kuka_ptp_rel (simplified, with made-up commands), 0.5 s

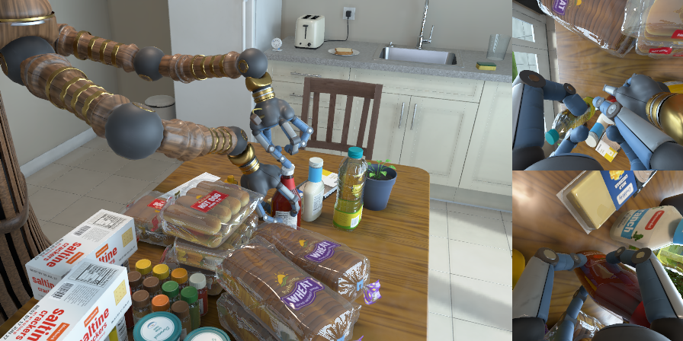R joints 74 85 -116 113 41 -56 122, 688 -475 76, 50 -16 -85, 36 -85 37, 65, tips 0 -41 177, 40 -6 177, -2 44 176, -31 6 176. L joints -34 75 -51 43 50 -75 67, 673 -518 266, 19 -43 -89, -98 -4 -19, 15, tips 0 0 179, 35 0 132, 0 -35 132, -34 0 132. Torso joints 325. Camera 100 -1488 817, 39 80 -46, 90 -44 1

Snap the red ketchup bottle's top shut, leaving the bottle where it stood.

R: PTP_REL {A1 0.00, A2 0.11, A3 0.08, A4 0.10, A5 0.12, A6 -0.06, A7 0.00}
R: GRIP(49.2)
L: PTP_REL {A1 2.10, A2 -0.89, A3 -1.15, A4 1.86, A5 1.60, A6 0.44, A7 2.44}
SET_torso({t1 -1.2})
